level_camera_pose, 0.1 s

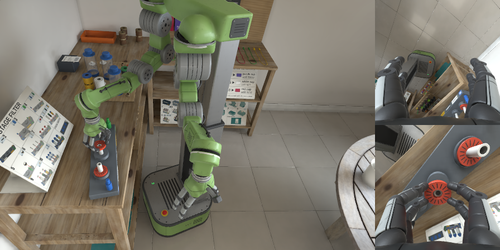R -345 848 748, 0 100 0, -53 0 -85, 35, tips 19 -25 146, 18 27 146, -18 28 146, -18 -28 146. L 86 743 421, 0 100 0, -82 0 -58, 126, tips 18 74 147, 18 -74 147, -18 -74 147, -18 74 147. Base. Camera 965, 5 68 73, 100 -8 0
R414712437500600500447500415035t500500500i500500500m500500500r500500500 L522686355500600500418500442126t500500500i500500500m500500500r500500500 B500500500

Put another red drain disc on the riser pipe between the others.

R414713437500600500447500415021t499512496i504484495m504481494r504518495
